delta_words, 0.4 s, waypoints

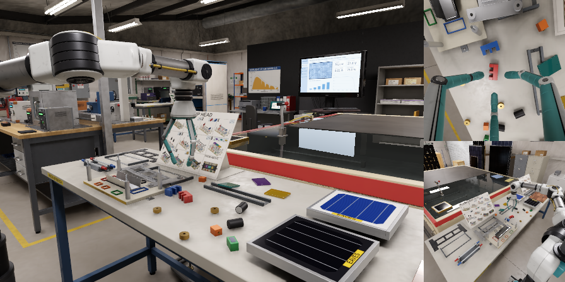R -98 239 951, -2 100 -1, 100 2 1, 49, tips 0 -31 200, 27 15 199, -27 16 200. Base. Camera 374, 0 18 98, 100 2 0

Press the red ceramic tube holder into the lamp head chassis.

R right 8 down 63 near 24 tipaway 1 cw 3 tipright 1 open 1t500500500i499500500m500499500 B500500500
